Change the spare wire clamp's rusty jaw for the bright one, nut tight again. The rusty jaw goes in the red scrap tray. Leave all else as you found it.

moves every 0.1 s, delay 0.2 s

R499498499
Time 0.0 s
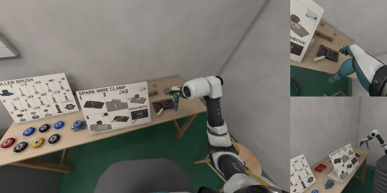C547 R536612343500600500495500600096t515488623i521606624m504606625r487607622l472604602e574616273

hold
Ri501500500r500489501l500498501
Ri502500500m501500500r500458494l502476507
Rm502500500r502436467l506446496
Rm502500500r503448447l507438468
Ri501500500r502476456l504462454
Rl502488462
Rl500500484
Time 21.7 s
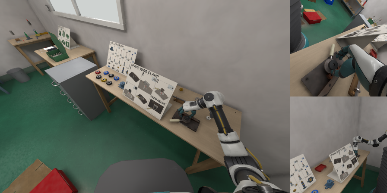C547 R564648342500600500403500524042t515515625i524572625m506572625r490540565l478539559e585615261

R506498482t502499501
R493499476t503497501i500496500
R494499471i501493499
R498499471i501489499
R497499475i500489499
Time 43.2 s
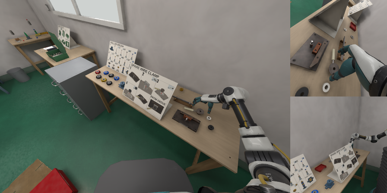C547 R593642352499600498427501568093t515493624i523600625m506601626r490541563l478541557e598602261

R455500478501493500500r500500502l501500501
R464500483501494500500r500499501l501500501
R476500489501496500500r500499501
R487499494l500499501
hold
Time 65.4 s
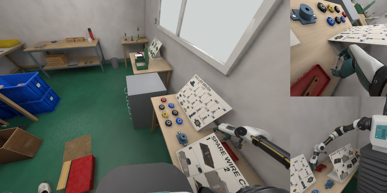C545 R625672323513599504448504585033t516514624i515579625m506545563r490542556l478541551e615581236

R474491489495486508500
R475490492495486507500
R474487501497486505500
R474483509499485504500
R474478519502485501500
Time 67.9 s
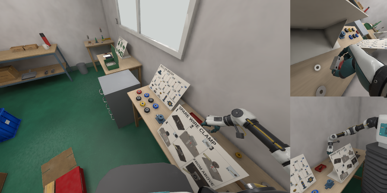C545 R599659328499600500412499548033t516514624i515579625m506545563r490542556l478541551e611589244

B489500482
B494498489
B491495482
B482492466
B472489451
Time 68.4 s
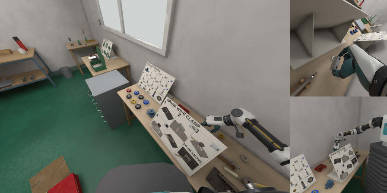C545 R599659329500600500412500548033t516514624i515579625m506545563r490542556l478541551e612590245

B465486439
B460484431
B458484427
B459484427
B462485431
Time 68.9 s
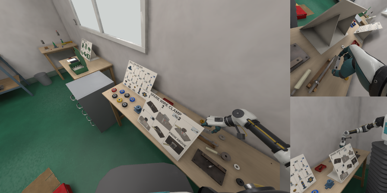C545 R600659327500600500412500548033t516514624i515579625m506545563r490542556l478541551e612587242

B468487442
B475490454
B484493469
R498499503
hold
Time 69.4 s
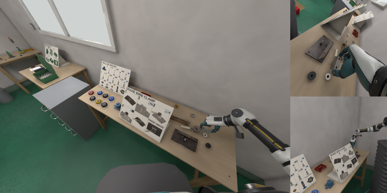C545 R599659329499600500412499548033t516514624i515579625m506545563r490542556l478541551e611589245

hold
R490500501502500498500 B500500499
R480502497505500497500
R464505494509500495500
R452507495511501494500
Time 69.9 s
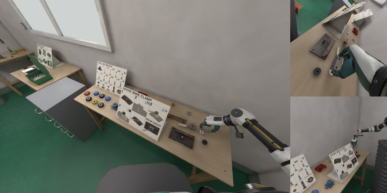C545 R598659328500600501412500548033t516514624i515579625m506545563r490542556l478541551e612589242

R442508497513500493500
R441509499513500493500
R449509500512501493500
R460510500510501494500
R476513500507500496500t500523496r500501500l500501500
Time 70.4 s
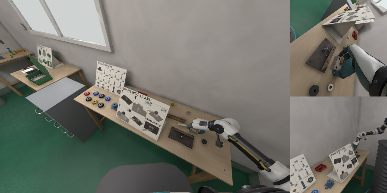C545 R576664328510598518412500548033t516514624i515579625m506545563r490542556l478541551e606599233

R488516500
R496518501
R499517501
R499510500
R499503500
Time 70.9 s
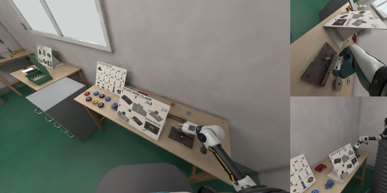C545 R566671328516595528413500549033t515514624i515579625m506545563r490543556l478542551e589618227

hold
hold
hold
R496502502
R494505503
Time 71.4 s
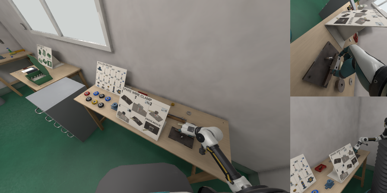C545 R566674328516595528413500549033t515514624i515579625m506545563r490543556l478542551e586620227

R494505503
hold
hold
hold
hold
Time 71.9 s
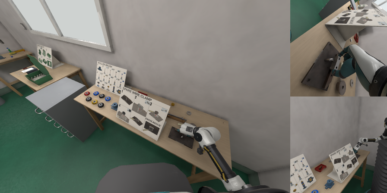C545 R564676329516595528413500549033t515514624i515579625m506545563r490543556l478542551e583622227

R499501500
R499503500
R498504500
R498504500
R499504500t502523496
R499504500
R499503500
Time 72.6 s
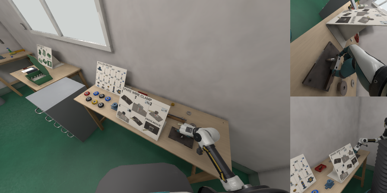C545 R564678329516595528413500549033t515514624i515579625m506545563r490543556l478542551e581623227

R499504500
R499504500
R499504500
R499503501
R499503500
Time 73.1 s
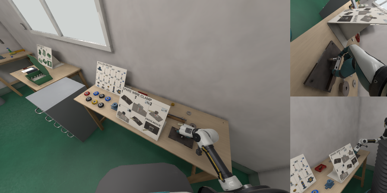C545 R564681329516595528413500549033t515514624i515579625m506545563r490543556l478542551e580624227

R499502500
hold
R499500500
hold
hold
R499498500
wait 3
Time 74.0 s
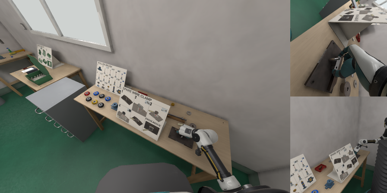C545 R564682329516595528413500549033t515514624i515579625m506545563r490543556l478542551e579625228

R499500500t501514498i501486498
Rt500502500i500498500
Rt500498500i500502500
R499499500t500496500i500504500
R499491501t500493500i500508500m500500502r500499501l500499501
R500481501t500481500i500520500m500499505r500500503
R502471502499500500500t500482500i500519500m500500506r500499504l500499504
R504469504498501501500m500500506r500497504l501498506
R513473511496502503500m500500506r500498506
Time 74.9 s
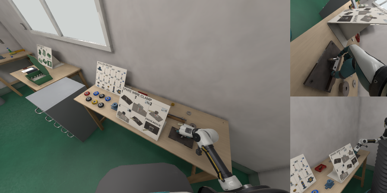C545 R564679329516595528413500549049t515504625i514590626m506544565r490542557l478541551e581623227

R524482518493503505500i500501500m500499505l500500503
R537492526489504506500l500500502
R543498531487504507500r500500502l500500502
R544500532487504508500
R540500529488504508500
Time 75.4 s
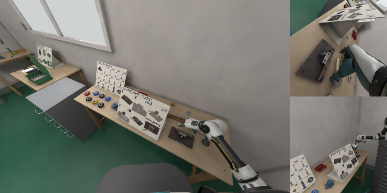C545 R573669335511598519414500552067t515491624i515603625m506543574r490540564l478540558e593615237

R530500522491504506500
R519499514494502503500
R510498506497501501500t500501500
R503498502
hold
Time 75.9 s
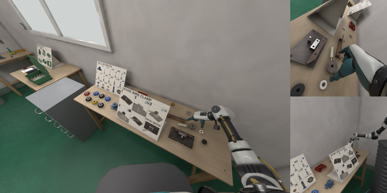C545 R590670346500600500418500557066t515491624i515602625m506543574r490540566l478540559e591613258

hold
hold
Rt500499500i501500500m500500501
Ri503501500m499501512
Rt500497499i506503499m498511532
Rt500497499i507505499m499540547
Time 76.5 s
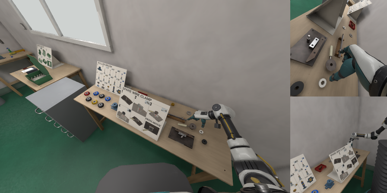C545 R591670347500600499418500557066t515492624i515602625m506543574r490540566l478540559e591612260

Rt500497499i506505499m501559537
Rm502547519
Rm502529503
hold
Rm500505499
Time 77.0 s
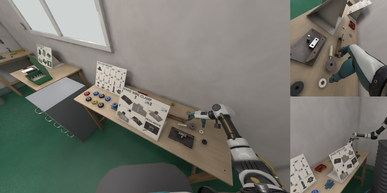C545 R591670347500600500418500557096t515488623i523605625m506596626r490540566l478540559e591612260

hold
hold
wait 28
R499501499t500504501i500497501m500497500
R499504499t500516501i500488500m500488500
R499506499500499499500t500516501i500488500m500488500
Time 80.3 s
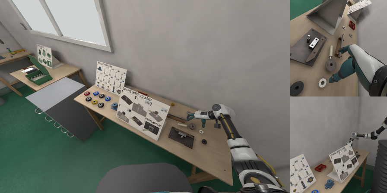C545 R591670347500600500418500557096t515488623i524605625m506606625r490540566l478540559e591612260

R498506500t500513500i500490499m500488500
R498506500500499499500t500505500m500488500
R499506500t500505500i500494500m500495500
R499506499500499498500t500503500i500494500m500495500
R499507499t500506500i500498500m500500499
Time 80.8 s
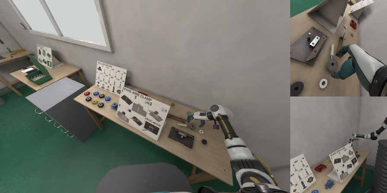C545 R591674347501600499417501556068t515506624i523590625m506588625r490540566l478540559e589614261

R498506499t501512500i500496501m500496500r500500498l501500499
R499506499500500499500t501500500i500499500m500498500r500500501l501499500
R499506499500499499500t500497500
R498506500500499499500
R498506500
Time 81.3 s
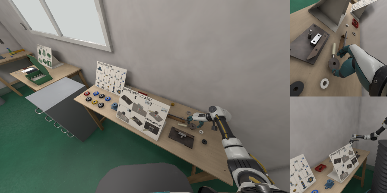C545 R591678347503600499417503555056t516514624i523584625m506584625r490540565l479539559e587615262

R499508500
R500510499500500499500t500499500
R499509499
R498506499
hold
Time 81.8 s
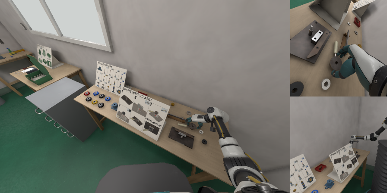C545 R591683347504600499416504555060t515509624i523585625m506584625r490540566l479539559e584616264

hold
hold
R499500499t500505500i501495501m500495500
R500499499
Rt500505500i500495500m500495500
R500499498t500499500m500495500
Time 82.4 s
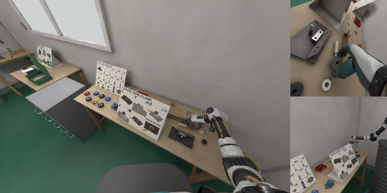C545 R591683347504600500416503555059t515510624i523583625m506584625r490540566l479539559e584616264

Ri500495500m500495500
Ri500495500m500495500
Ri500495500m500501500
R499499499500499500500i500495500m500501500
Ri500495500
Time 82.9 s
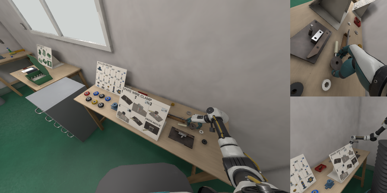C545 R591683347504600500416503555052t515511624i524579626m506576625r490540566l479539559e584616264

Ri500495500
Rt500511499i499495499m500495499r500500499
Rt501522497i499490498m500490497r500500497l500500498
Rt502531494i498486497m500486496
R500499499500499499500t502529494r500500497l501500497
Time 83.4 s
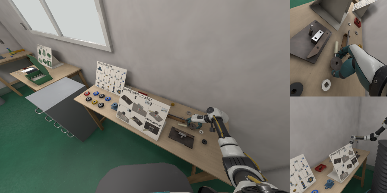C545 R591683347503600500416503554050t515511624i524575626m506576625r490540566l479539559e584616264

Rt502530493i498483496m499486496r500500497
Rl501501497
Rr500500497
hold
Rt502529494r499500497l500500498
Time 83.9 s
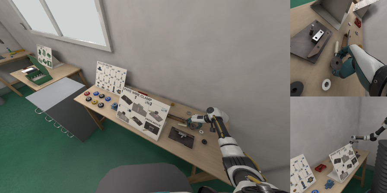C545 R591683347504600500415503553046t515514624i524575625m506575625r491540561l480539555e584616264

R499496500
R499489500
R499479500r500501498l500501499
R499469500
R498465498
R497463497t501529493r500501499l500501499
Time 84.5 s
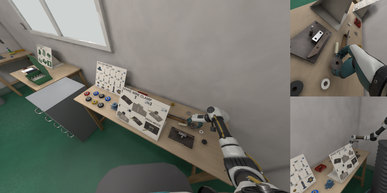C545 R591680347504600499415504553046t515514624i524574625m505575625r490540558l479540553e585616263

R491468493499497501500
R484475488499494502500
R474484481499490503500r500502499
R466492473498487503500
R459496468498485503500
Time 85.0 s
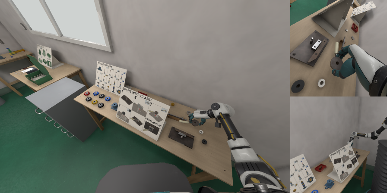C545 R588666345504600499414504550045t515514624i524574625m505575625r490541557l478541551e592612258

R456498466498484504500
R457498467498484504500
R460498469498485504500
R469500476498488503500
R480504485498493502500
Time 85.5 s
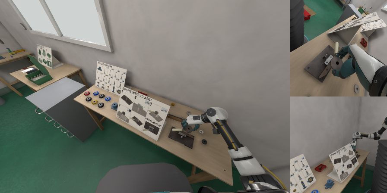C545 R569664330500600497404500528045t515514624i524574625m505575625r490543556l478541551e592615249

R491505494499497501500
hold
hold
hold
R499498500500500501500
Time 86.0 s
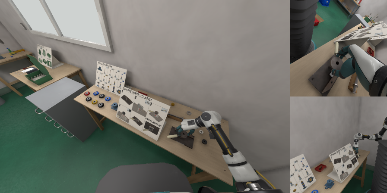C545 R560666323497600495401498516045t515514624i524574625m505575625r490543556l478541551e588618246

R499499500
R500500500
R500501499
R500501499
R499502499
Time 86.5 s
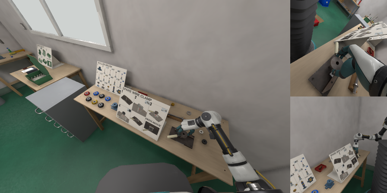C545 R561667323497600495401498516045t515514624i524574625m505575625r490543556l478541551e588618246

R499503500
R499504500
R499504500
R499504500
R499504500
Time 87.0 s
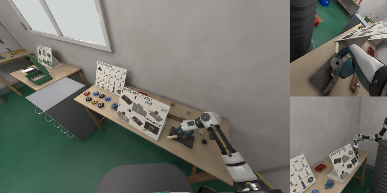C545 R561669323497600495401497516045t515514624i524574625m505575625r490543556l478541551e587619246

R499504500
R499504499
R499504499
R499504499
R499504500
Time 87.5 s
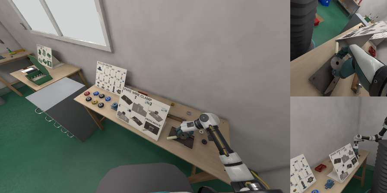C545 R561672323497600495401497516045t515514624i524574625m505575625r490543556l478541551e585621246

R499503500
R499503500
R499504500
R499504500
R498504500
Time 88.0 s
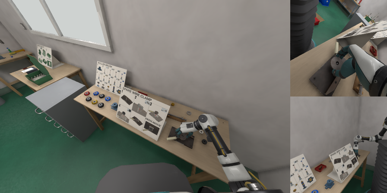C545 R561675323497600495401498516045t515514624i524574625m505575625r490543556l478541551e584622246

R499504500
R499504500
R499504500
R499504500
R499504499
